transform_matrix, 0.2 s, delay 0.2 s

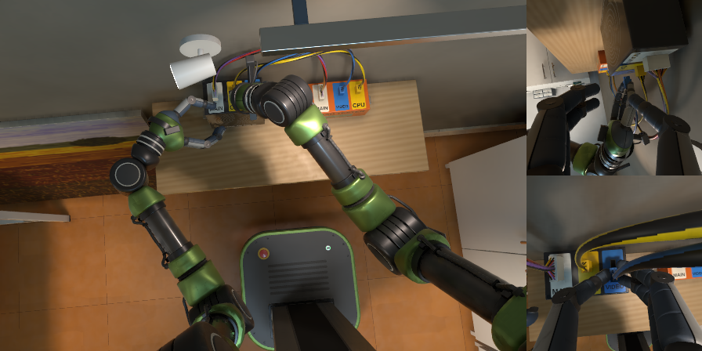R 581 123 1022, 44 -5 -90, 1 -100 6, 6, tips 0 -11 144, 12 12 146, -12 11 146. L 516 220 1035, 30 -85 -43, 94 19 28, 40, tips 0 29 146, 12 -28 146, -12 -28 146. Base. Camera 253 127 1952, 13 -1 -99, -9 -100 0
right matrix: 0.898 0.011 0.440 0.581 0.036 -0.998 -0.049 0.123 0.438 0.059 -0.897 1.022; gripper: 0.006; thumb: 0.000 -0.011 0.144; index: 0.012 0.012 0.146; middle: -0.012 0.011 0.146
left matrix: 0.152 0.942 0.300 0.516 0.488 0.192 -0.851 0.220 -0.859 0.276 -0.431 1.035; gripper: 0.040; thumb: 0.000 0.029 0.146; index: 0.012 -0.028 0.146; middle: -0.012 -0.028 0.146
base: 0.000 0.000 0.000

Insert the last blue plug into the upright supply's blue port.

right matrix: 0.899 0.011 0.439 0.595 0.036 -0.998 -0.049 0.123 0.437 0.060 -0.897 1.017; gripper: 0.000; thumb: 0.000 0.016 0.128; index: 0.012 -0.013 0.134; middle: -0.012 -0.014 0.133
left matrix: 0.099 0.898 0.429 0.542 0.586 0.296 -0.754 0.232 -0.804 0.326 -0.497 1.051
